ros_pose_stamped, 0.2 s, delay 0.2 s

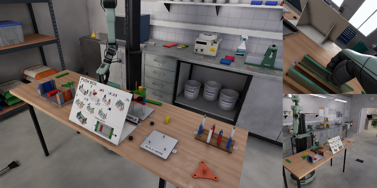R 196 351 95, 0 0 -100, 74 67 0, 1, tips 19 47 148, 31 67 150, 8 67 150, -13 49 70. Base. Camera 260 1666 734, -24 -84 -49, -96 26 2
pose: {position: {x: 0.1961, y: 0.3509, z: 0.0955}, orientation: {x: -0.405, y: -0.914, z: 0.001, w: 0.000}}
gripper: {position: 0.0012}
thumb: {thumb_x: 0.0194, thumb_y: 0.0467, thumb_z: 0.1482}
index: {index_x: 0.0308, index_y: 0.0669, index_z: 0.1496}
middle: {middle_x: 0.0083, middle_y: 0.0670, middle_z: 0.1496}
ring: {ring_x: -0.0134, ring_y: 0.0492, ring_z: 0.0702}
base: {forward: 0.0000, left: 0.0000, turn_left: 0.000}

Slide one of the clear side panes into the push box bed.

pose: {position: {x: 0.2396, y: 0.3498, z: 0.1524}, orientation: {x: -0.405, y: -0.914, z: 0.001, w: 0.001}}
gripper: {position: 0.0000}
thumb: {thumb_x: 0.0204, thumb_y: 0.0576, thumb_z: 0.1440}
index: {index_x: 0.0297, index_y: 0.0615, index_z: 0.1478}
middle: {middle_x: 0.0074, middle_y: 0.0615, middle_z: 0.1470}
ring: {ring_x: -0.0134, ring_y: 0.0519, ring_z: 0.0674}
